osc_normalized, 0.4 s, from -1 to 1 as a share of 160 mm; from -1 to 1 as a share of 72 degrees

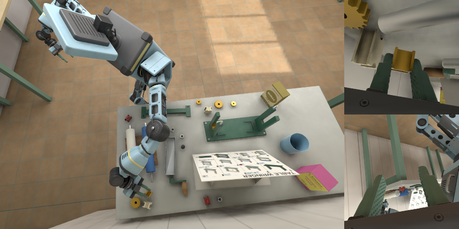R 280 -485 936, -5 77 -64, -100 -7 0, 49. L 566 617 927, -13 72 -68, -98 -18 0, 26. Base. Camera 423 708 1962, -27 -26 -93, -65 76 -2

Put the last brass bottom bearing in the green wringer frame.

[0.000, 0.000, 0.000, 0.000, 0.000, 0.000, 0.11, -0.091, -0.438, 0.310, -0.158, -0.030, 0.003, 1.00, 0.000, 0.000, 0.000]
